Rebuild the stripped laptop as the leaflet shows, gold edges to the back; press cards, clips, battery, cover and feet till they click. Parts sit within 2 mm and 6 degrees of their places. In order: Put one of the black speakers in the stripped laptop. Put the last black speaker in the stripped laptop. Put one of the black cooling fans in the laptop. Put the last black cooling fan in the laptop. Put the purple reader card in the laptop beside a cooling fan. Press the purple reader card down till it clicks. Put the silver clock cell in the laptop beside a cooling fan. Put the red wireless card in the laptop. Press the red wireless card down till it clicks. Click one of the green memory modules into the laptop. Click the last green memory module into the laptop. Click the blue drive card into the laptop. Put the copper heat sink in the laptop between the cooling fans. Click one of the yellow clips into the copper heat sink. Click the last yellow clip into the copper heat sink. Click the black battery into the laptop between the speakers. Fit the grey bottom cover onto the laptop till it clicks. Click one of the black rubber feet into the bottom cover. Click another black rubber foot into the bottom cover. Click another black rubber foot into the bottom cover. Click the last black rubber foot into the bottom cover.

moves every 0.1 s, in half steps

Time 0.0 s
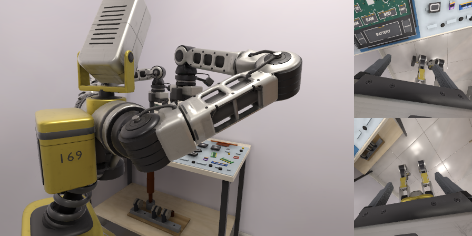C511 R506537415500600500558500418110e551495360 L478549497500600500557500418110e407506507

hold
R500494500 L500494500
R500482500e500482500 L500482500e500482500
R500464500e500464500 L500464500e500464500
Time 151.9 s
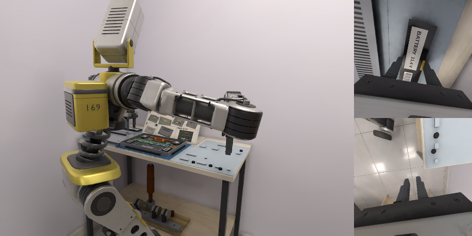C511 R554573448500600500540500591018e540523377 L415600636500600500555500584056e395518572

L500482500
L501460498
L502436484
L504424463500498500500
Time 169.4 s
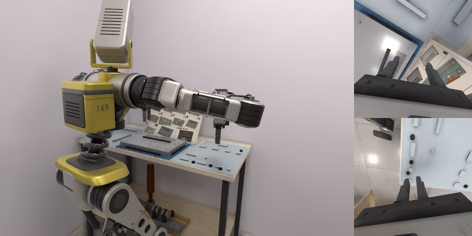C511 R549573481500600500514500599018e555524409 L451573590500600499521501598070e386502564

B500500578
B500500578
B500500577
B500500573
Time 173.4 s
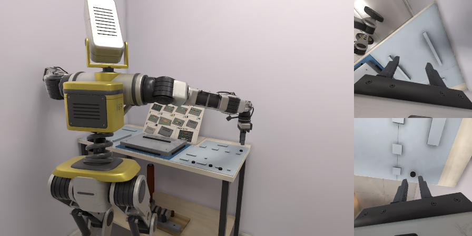C511 R596592535500600500516500599028e557526474 L382573583501600499473501596070e337502529

R500500500500548500500
R500500500500546500500
R500500500500534500500
R498500499500522500500
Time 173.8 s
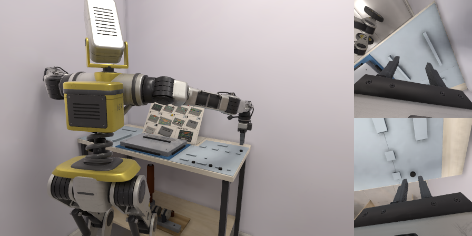C511 R596591535500600500544500590028e557526474 L382573583501600499473501596070e337502529

R500500500500512500500
R502500501
hold
hold
hold
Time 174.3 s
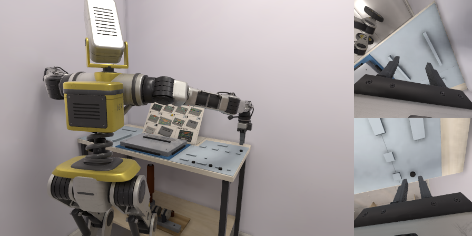C511 R596591535500600500547500588028e557526475 L382573583501600499473501596070e337502529

R500514500500510500500
R501528503500520500500
R499538502499522502500
R500538500500522500500
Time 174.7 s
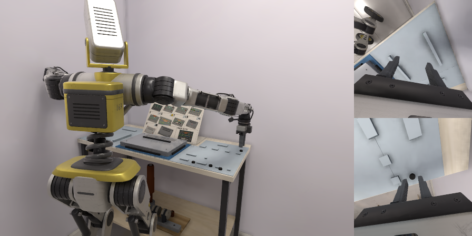C511 R596597535500600500557500582028e556528477 L382573583501600499473501596070e337502529

R500532500
R502524501500504500500
R500514500
hold
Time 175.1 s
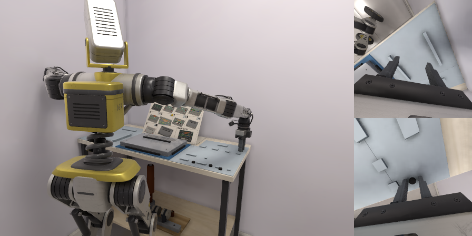C511 R596602535500600500562500578028e555531478 L382573583501600499473501596070e337502529

R500500500
hold
R500500500500500500481
hold
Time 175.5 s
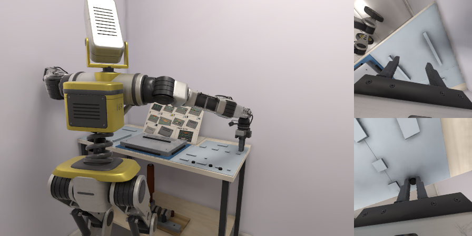C511 R596602535500600500562500579016e555531478 L382573583501600499473501596070e337502529

hold
hold
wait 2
R500484500
R500462500
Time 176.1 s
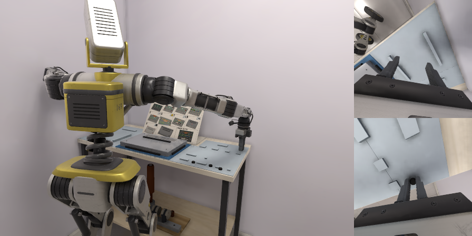C511 R596600535500600500562500579015e555530478 L382573583500600499473501596070e337502529

R495436502500502500500
R483422504
R453424510500504500500
R421436517500506500500
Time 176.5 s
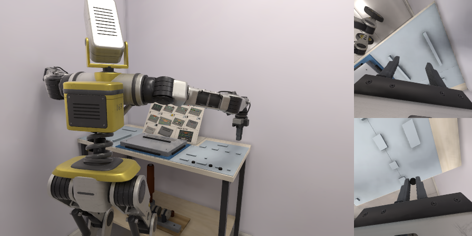C511 R589584537501600500564499577015e558525472 L382573583500600499473501596070e337502529

R395462522499506502500e509484478
R384486524499506502500e504492491
R381500525499506502500e499502502
R379504524499506502500e496508511
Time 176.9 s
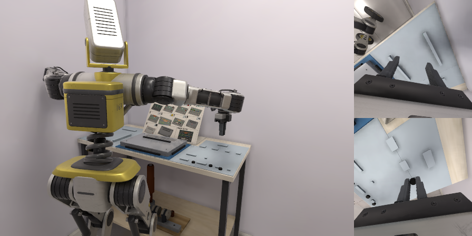C511 R565581541501600500567499574015e559523469 L382573583500600499473501596070e337502529

R378502526499506502500
R378502526499506502500
R380502527499506502500
R381500525500506500500
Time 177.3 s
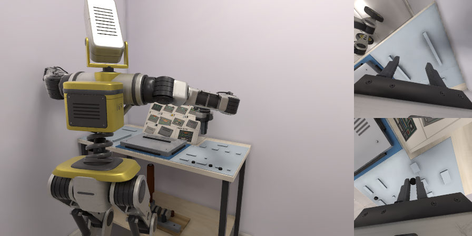C511 R542581546500600500570500571015e557526475 L382573583500600499473501596070e337502529

R381500525500506500500
R383504525500506500500
R394512523499506502500e468516554
R409520518501504503500
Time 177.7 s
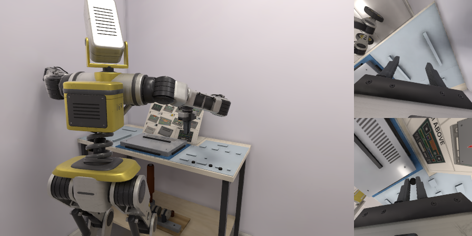C511 R514583551500600500574500568015e550531487 L382573583500600499473501596070e337502529

R442528512502504501500
R470532506500502500500
R490522503
hold
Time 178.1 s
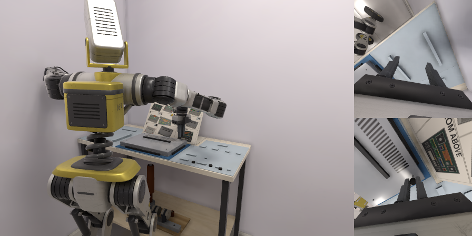C511 R508588553500600500575500567015e547534491 L382573583500600499473501596070e337502529

hold
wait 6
R500510500
R501520498
R501522498
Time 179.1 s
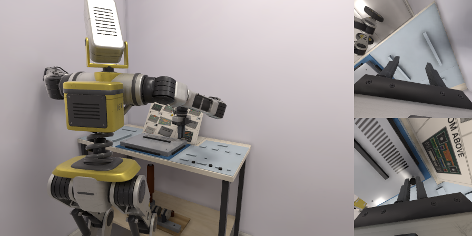C511 R508589553500600500575500567015e546535491 L382573583501600499473501596070e337502529

R500518500
R500514500
R500508500
R502506501
